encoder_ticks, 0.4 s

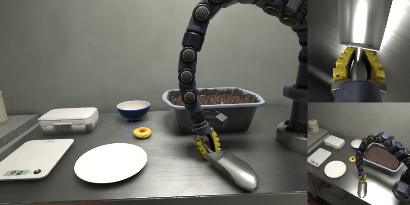R joints -12 20 10 25 0 13 64, 325 72 21, -33 20 -92, 89 39 -23, 11. Camera 481 594 330, 0 -96 -28, -100 1 -4
1917,2277,2167,2331,2044,2196,2774,11

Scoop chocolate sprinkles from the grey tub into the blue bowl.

1916,2277,2243,2314,2048,2242,2679,2
